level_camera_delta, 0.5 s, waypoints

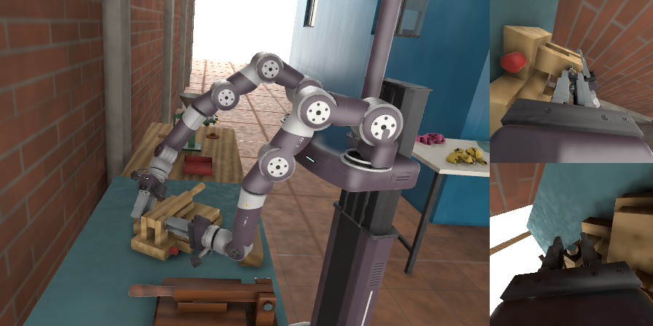R -264 580 988, -20 71 -68, 26 71 66, 34. L -161 578 955, -92 0 39, -9 -97 -22, 15. Base. Camera 683, 4 35 94, 99 -10 0

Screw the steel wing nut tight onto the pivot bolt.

R501501500500500500466 L500500500500500500496 B500500500
